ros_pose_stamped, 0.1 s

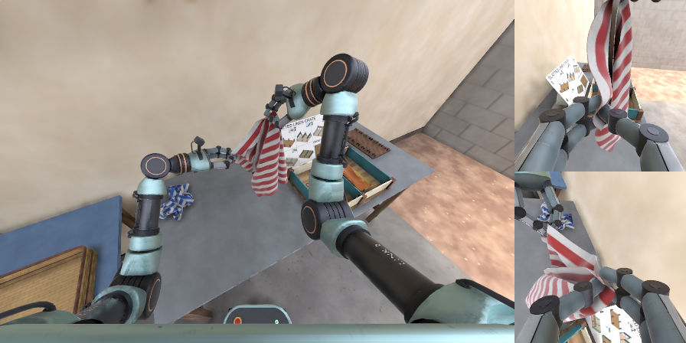R 620 -41 567, 48 58 -66, 81 0 59, 0, tips 0 -3 141, 12 7 145, -12 6 144. L 572 89 440, 49 -82 -29, -86 -51 0, 0, tips 0 6 145, 12 -3 146, -12 -1 146. Base. Head 0 48. Camera 131 1 852, 67 0 -74, 0 -100 0
right_pose: {position: {x: 0.6201, y: -0.0410, z: 0.5666}, orientation: {x: 0.576, y: 0.707, z: 0.411, w: 0.005}}
right_gripper: {position: 0.0000}
right_thumb: {thumb_x: 0.0000, thumb_y: -0.0034, thumb_z: 0.1414}
right_index: {index_x: 0.0115, index_y: 0.0073, index_z: 0.1448}
right_middle: {middle_x: -0.0115, middle_y: 0.0061, middle_z: 0.1441}
left_pose: {position: {x: 0.5722, y: 0.0891, z: 0.4398}, orientation: {x: 0.699, y: -0.396, z: 0.518, w: 0.293}}
left_gripper: {position: 0.0000}
left_thumb: {thumb_x: 0.0000, thumb_y: 0.0061, thumb_z: 0.1450}
left_index: {index_x: 0.0115, index_y: -0.0029, index_z: 0.1463}
left_middle: {middle_x: -0.0115, middle_y: -0.0014, middle_z: 0.1464}
base: {forward: 0.0000, left: 0.0000, turn_left: 0.000}
head: {pan: -0.001, tilt: 0.838}

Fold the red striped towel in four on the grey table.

right_pose: {position: {x: 0.6201, y: -0.0414, z: 0.5666}, orientation: {x: 0.576, y: 0.707, z: 0.411, w: 0.006}}
right_thumb: {thumb_x: 0.0000, thumb_y: 0.0158, thumb_z: 0.1290}
right_index: {index_x: 0.0115, index_y: -0.0109, index_z: 0.1356}
right_middle: {middle_x: -0.0115, middle_y: -0.0101, middle_z: 0.1354}
left_pose: {position: {x: 0.5734, y: 0.1047, z: 0.4708}, orientation: {x: 0.696, y: -0.417, z: 0.518, w: 0.270}}
left_thumb: {thumb_x: 0.0000, thumb_y: -0.0227, thumb_z: 0.1266}
left_index: {index_x: 0.0115, index_y: 0.0212, index_z: 0.1327}
left_middle: {middle_x: -0.0115, middle_y: 0.0216, middle_z: 0.1320}
base: {forward: 0.0000, left: 0.0001, turn_left: 0.000}
